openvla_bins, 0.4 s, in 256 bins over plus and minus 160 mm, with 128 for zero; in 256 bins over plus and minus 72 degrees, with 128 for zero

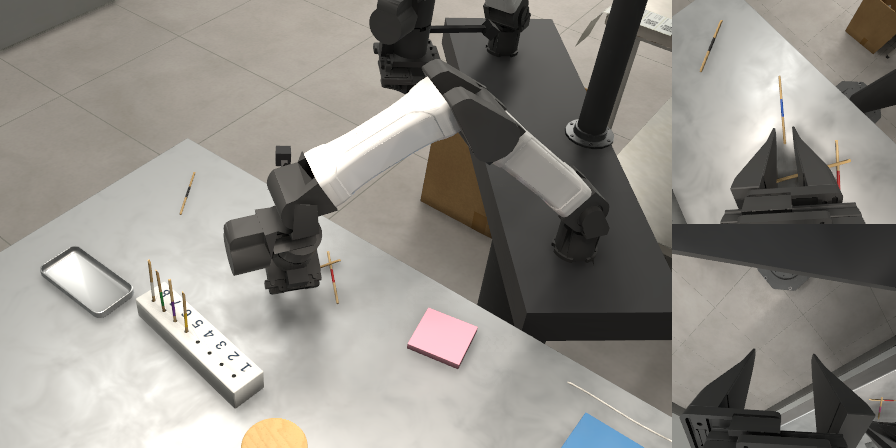R 157 -220 1394, -8 73 68, 9 68 -73, 75. L -86 21 1228, -17 26 95, 97 -14 21, 22. Camera 885, 4 -73 -68

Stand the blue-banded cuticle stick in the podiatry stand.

128 128 128 128 128 128 255 127 136 139 128 128 128 73
